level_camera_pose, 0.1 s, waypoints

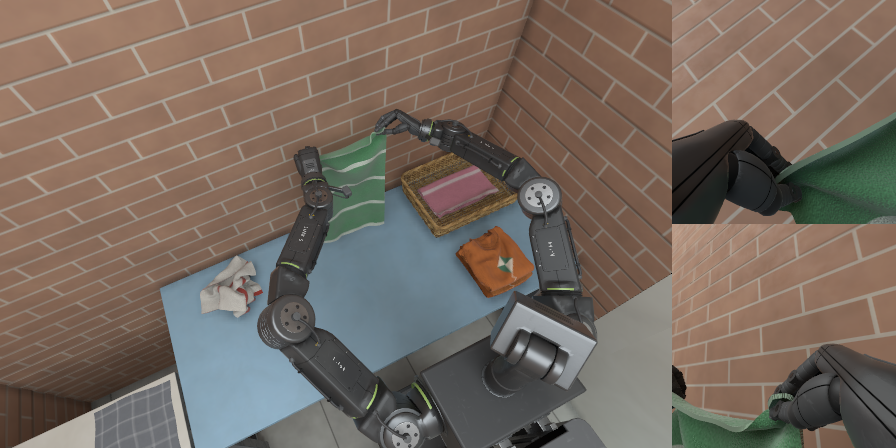R 64 802 801, -92 36 -16, -36 -63 68, 0, tips 11 35 105, 18 42 105, 4 43 106, -11 38 103, -23 40 92. L -126 799 712, -17 66 73, 15 75 -65, 0, tips 12 -29 105, 18 -39 105, 6 -42 107, -10 -38 102, -24 -40 92. Base. Camera 1328, -6 85 52, 100 7 0
R516700450408536484464437568000t500500500i500500500m500500500r500500500l500500500 L468700428483566573515575435000t500500500i500500500m500500500r500500500l500500500 B500500500

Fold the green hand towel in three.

R515701451408533482464439570000t505529485i497483491m500490495l499501500 L468700429483566573514575436000t504473488i498513493m498512494l500499500 B500499500
